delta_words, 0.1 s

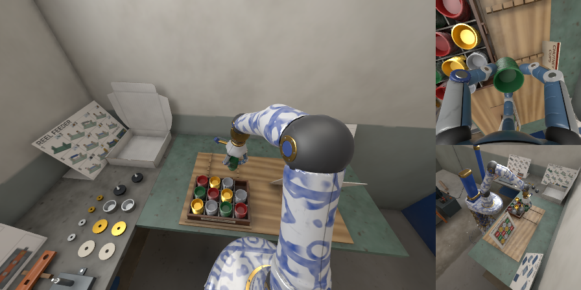R 74 570 500, -5 98 18, 75 -8 65, 45, tips 0 -30 146, 26 15 146, -27 16 146. Base. Camera 1566, 0 68 73, 100 0 0

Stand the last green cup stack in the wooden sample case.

R right 25 down 5 near 47 tipnear 1 close 15t500516494i480488490m521487490 B500500500
